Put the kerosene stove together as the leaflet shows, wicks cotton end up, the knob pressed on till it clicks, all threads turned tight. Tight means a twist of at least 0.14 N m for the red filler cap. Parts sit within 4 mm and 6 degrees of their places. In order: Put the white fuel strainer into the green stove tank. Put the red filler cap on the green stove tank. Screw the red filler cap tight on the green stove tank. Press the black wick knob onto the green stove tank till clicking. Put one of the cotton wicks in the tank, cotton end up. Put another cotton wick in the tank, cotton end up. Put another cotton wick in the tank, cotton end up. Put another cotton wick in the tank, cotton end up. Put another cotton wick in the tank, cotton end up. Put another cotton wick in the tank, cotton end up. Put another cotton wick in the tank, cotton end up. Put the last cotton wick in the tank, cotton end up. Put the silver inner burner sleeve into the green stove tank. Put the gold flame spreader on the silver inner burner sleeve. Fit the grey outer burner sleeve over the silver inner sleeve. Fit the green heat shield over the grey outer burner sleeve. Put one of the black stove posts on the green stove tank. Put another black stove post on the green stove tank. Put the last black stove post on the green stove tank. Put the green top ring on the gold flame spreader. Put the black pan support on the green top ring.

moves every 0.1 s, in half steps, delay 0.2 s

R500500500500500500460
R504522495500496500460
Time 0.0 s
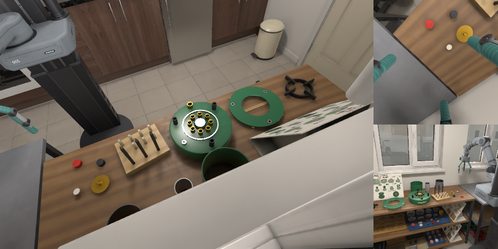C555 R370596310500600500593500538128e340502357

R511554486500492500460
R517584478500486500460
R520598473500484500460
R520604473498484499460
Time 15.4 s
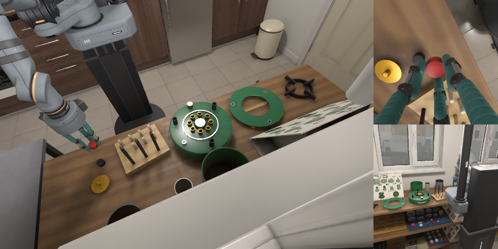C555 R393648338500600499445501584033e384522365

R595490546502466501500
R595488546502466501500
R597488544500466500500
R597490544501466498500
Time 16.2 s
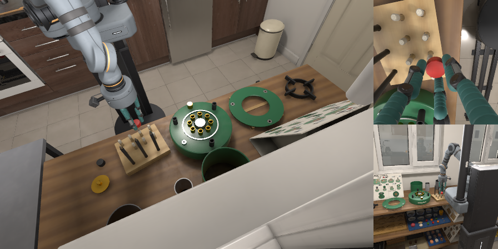C555 R434643357500600500411500546033e414518378

R595490546500466500500
R594488545501466498500
R595488543500466497500
R597490544501466498500
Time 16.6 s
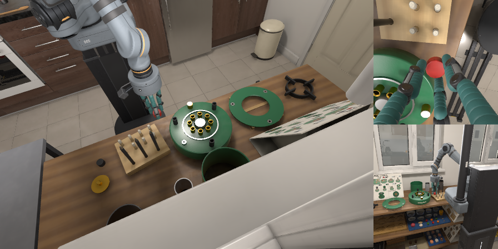C555 R458641368499600500402499518033e429518386

R595490546500466500500
R592492543500468500500
R578506536498472499500
R555518526500476497500
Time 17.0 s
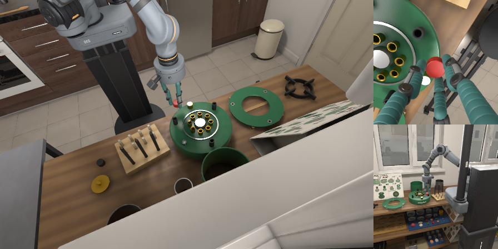C555 R479638377499600500400499493033e441521393

R529516511500486497500
R509506502
hold
hold
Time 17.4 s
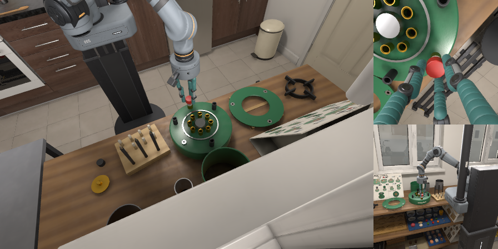C555 R489641382500600500402500479033e450525398

hold
hold
R499510502
R500522503
R502530501
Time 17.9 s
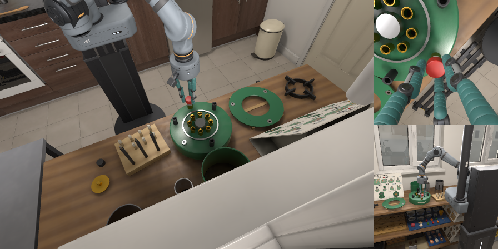C555 R489641382500600500402500479033e450525398

R503530500
R501518498
hold
R499504502
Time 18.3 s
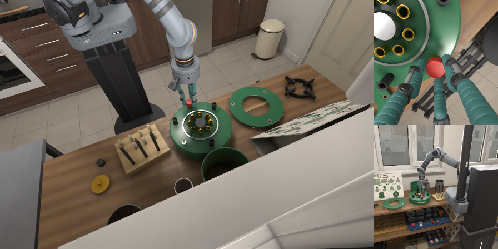C555 R489646382500600500402500479034e452529397

hold
R499504502500508500500
R499504502500544500500e494508501
R499504502500584500500
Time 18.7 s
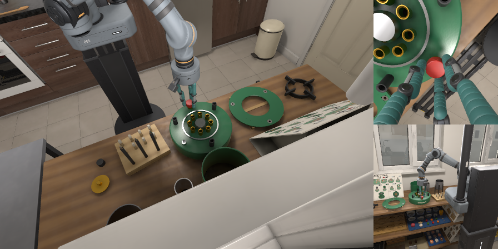C555 R489647382500600500402500480033e452529397

R499504502501604498500
R499504502503608500500
R499504502503608500500
R499504502503610500500
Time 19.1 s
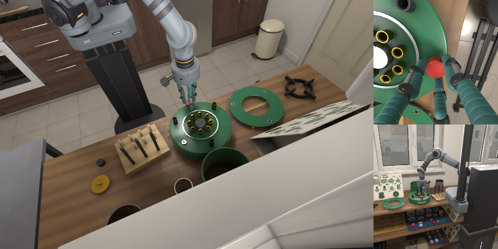C555 R489647382500600499405501530033e452530397

R499504502503610500500
R499504502501608498500
R499504502501608498500
R499504502503610500500
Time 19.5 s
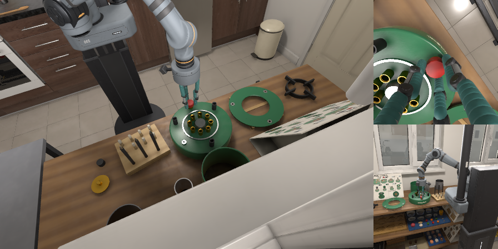C555 R489647382500600499465501594033e452529397

R499504502503610500500
R499504502501608498500
R499504502501608498500
R499504502501608498500
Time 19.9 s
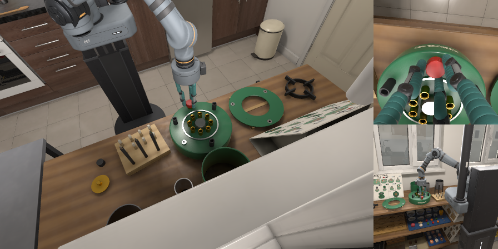C555 R489647382500600499534501594033e453529397

R499504502501610498500
R499504502501610498500
R499504502501608498500
R499504502501608498500e498504499
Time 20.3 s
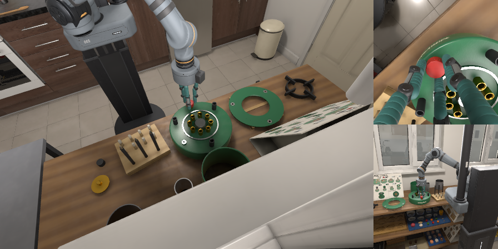C555 R489647382500600499595500531033e453528397

R499504502503608500500
R499504502501608498500
R499504502501610498500
R499504502503610500500
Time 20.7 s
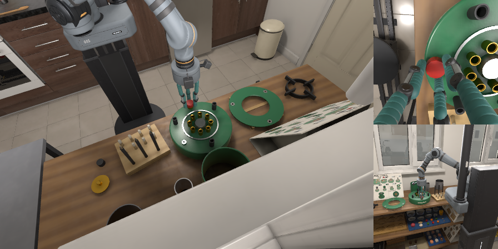C555 R489647382500600500588500453033e453529397

R499504502502608501500
R499504502500608500500
R499504502500608500500
R499504502503602500500
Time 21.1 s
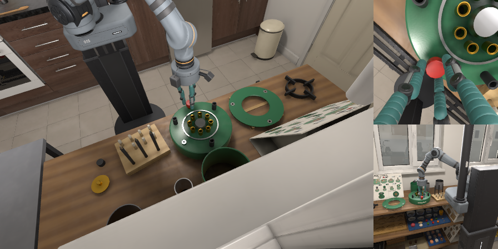C555 R489647382500600499527499404033e454528397

R499504502503564500500
R499502502500524500500
hold
hold
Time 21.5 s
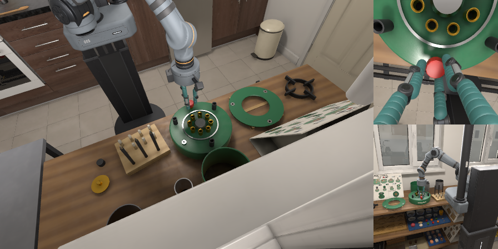C555 R489647382500600500470500405033e455527397

R499502502502500501510
hold
R502502501
hold
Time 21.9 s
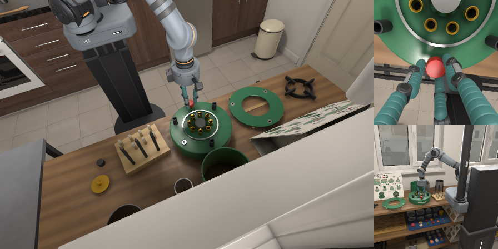C555 R489648382500600500469500405039e455528397

R500500500498494499500
R500500500498458499500
R500500500500418500500
R501500498500400500500
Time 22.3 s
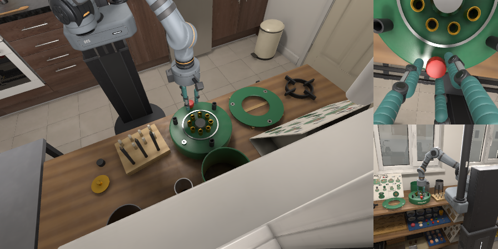C555 R489648382500600500475500403044e455528397

R501500498500398500500e491504498
R500500500499398502500
R498500499499398502500
R500500500500396500500
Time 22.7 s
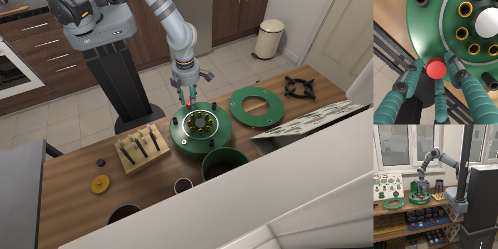C555 R489648382500600500546500411044e454528397

R500500500500396500500
R500500500500398500500
R500500500500398500500
R500500500500398500500
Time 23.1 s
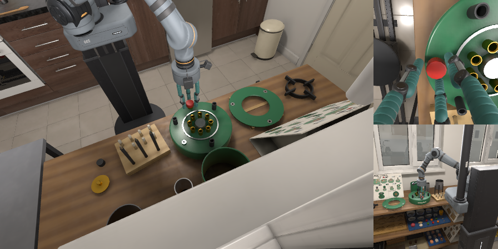C555 R489648382500600500595500469044e454529397

R500500500500398500500
R500500500500398500500
R500500500499396502500
R500500500499396502500
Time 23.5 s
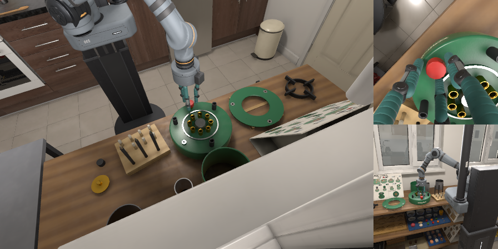C555 R489648382500600500590500544044e453529397

R500500500500398500500
R498500499500398500500
R498500499500398500500
R500500500500398500500
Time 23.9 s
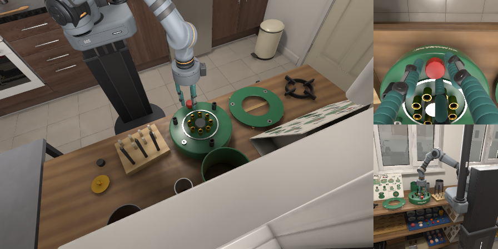C555 R489648382500600500534500594044e453529397

R502500501499398502500
R502500501499398502500
R500500500499396502500
R500500500500396500500
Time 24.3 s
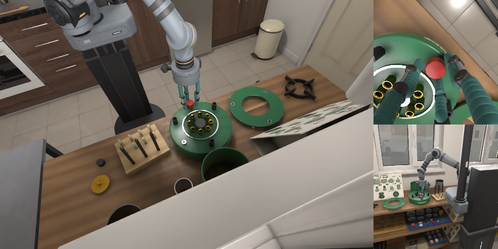C555 R489648382500600500468500595044e453529397

R500500500500398500500e493504500
R500500500500398500500
R498500499500398500500
R500500500500398500500
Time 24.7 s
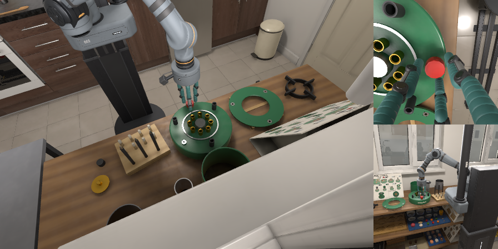C555 R489648382500600500411500545044e452530397

R500500500499398502500
R500500500499398502500
R500500500500404500500
R500500500500440500500
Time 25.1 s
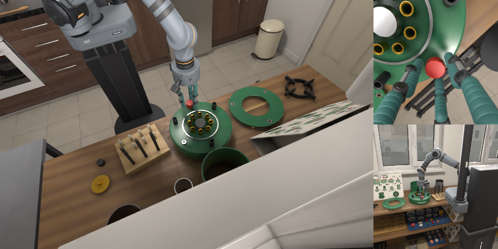C555 R489648382500600500408500461044e452530397

R500500500498478499500
hold
hold
R500500500500502500487
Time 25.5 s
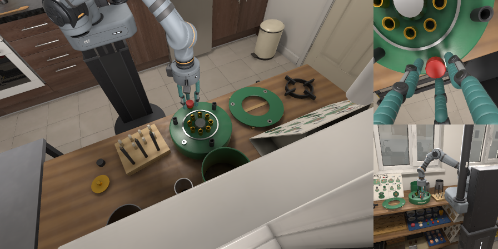C555 R489648382500600500428500430044e452530397

hold
hold
hold
hold
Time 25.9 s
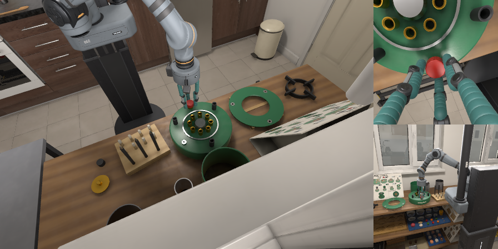C555 R489648382500600499428500431035e452530397

R499500502502500501496
R499500502502506501500
R499500502500542500500
R499500502500582500500
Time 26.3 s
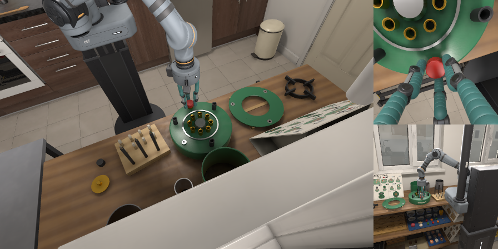C555 R489648382500600500427500431034e452530397

R499500502501600498500
R499500502501602498500
R499500502503602500500
R499500502503602500500
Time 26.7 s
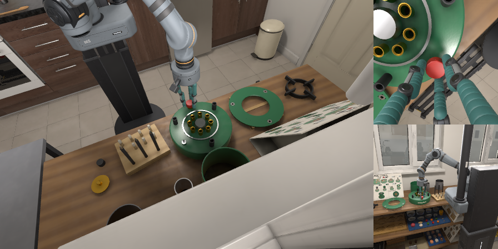C555 R489648382500600499403500474034e452530397

R499500502503604500500e497502498
R499500502502604501500
R499500502500602500500
R499500502501602498500
